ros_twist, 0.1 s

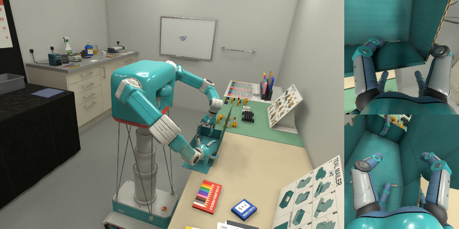R 435 -78 835, 31 90 -30, 88 -39 -28, 100, tips 0 -57 123, 56 0 123, 0 56 123, -47 0 125. L 360 181 818, -23 11 -97, -73 -68 10, 100, tips 0 57 123, 56 0 124, 0 -57 123, -56 0 123. Base. Camera 544 -1134 1511, -28 87 -41, 94 33 5

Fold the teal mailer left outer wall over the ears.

right_twist: {linear: {x: 0.000, y: 0.000, z: 0.000}, angular: {x: 0.00, y: 0.00, z: 0.00}}
right_gripper: {position: 0.100}
right_thumb: {thumb_x: 0.000, thumb_y: 0.000, thumb_z: 0.000}
right_index: {index_x: 0.000, index_y: 0.000, index_z: 0.000}
right_middle: {middle_x: 0.000, middle_y: 0.000, middle_z: 0.000}
right_ring: {ring_x: 0.000, ring_y: 0.000, ring_z: 0.000}
left_twist: {linear: {x: 0.002, y: 0.011, z: -0.003}, angular: {x: 0.00, y: 0.00, z: 0.00}}
left_gripper: {position: 0.100}
left_thumb: {thumb_x: 0.000, thumb_y: 0.000, thumb_z: 0.000}
left_index: {index_x: 0.012, index_y: 0.000, index_z: 0.000}
left_middle: {middle_x: 0.000, middle_y: 0.000, middle_z: 0.000}
left_ring: {ring_x: 0.000, ring_y: 0.000, ring_z: 0.000}
cmd_vel: {linear: {x: 0.000, y: 0.000}, angular: {z: 0.00}}
